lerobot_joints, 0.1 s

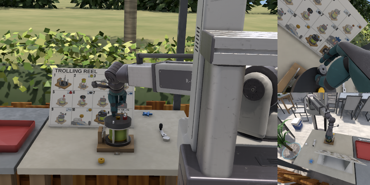R joints -49 82 104 -30 -59 56, 539 455 138, 0 -1 -100, 100 5 0, 33, tips 14 23 122, 24 70 123, 6 72 123, -8 31 76, -18 31 67. Torso joints 697. Base. Camera -757 324 621, 96 2 -29, 3 -100 3
{"j1.pos": -48.8, "j2.pos": 82.4, "j3.pos": 103.8, "j4.pos": -30.5, "j5.pos": -59.3, "j6.pos": 56.3, "grip.pos": 36, "thumb_x.pos": 14.3, "thumb_y.pos": 22.9, "thumb_z.pos": 122.1, "index_x.pos": 23.8, "index_y.pos": 70.4, "index_z.pos": 122.9, "middle_x.pos": 6.2, "middle_y.pos": 71.7, "middle_z.pos": 123.0, "ring_x.pos": -8.3, "ring_y.pos": 30.9, "ring_z.pos": 76.1, "little_x.pos": -17.7, "little_y.pos": 30.9, "little_z.pos": 67.2, "t1.pos": 697.1, "forward.pos": 0.0, "left.pos": 0.0, "turn_left.pos": 0.0}

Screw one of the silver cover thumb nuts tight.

{"j1.pos": -44.0, "j2.pos": 82.0, "j3.pos": 81.0, "j4.pos": -12.5, "j5.pos": -46.4, "j6.pos": 20.1, "grip.pos": 29, "thumb_x.pos": 14.8, "thumb_y.pos": 27.4, "thumb_z.pos": 122.0, "index_x.pos": 23.8, "index_y.pos": 67.4, "index_z.pos": 122.9, "middle_x.pos": 6.2, "middle_y.pos": 68.2, "middle_z.pos": 123.0, "ring_x.pos": -8.3, "ring_y.pos": 31.5, "ring_z.pos": 78.1, "little_x.pos": -17.6, "little_y.pos": 32.7, "little_z.pos": 70.3, "t1.pos": 697.0, "forward.pos": 0.0, "left.pos": -0.1, "turn_left.pos": 0.0}
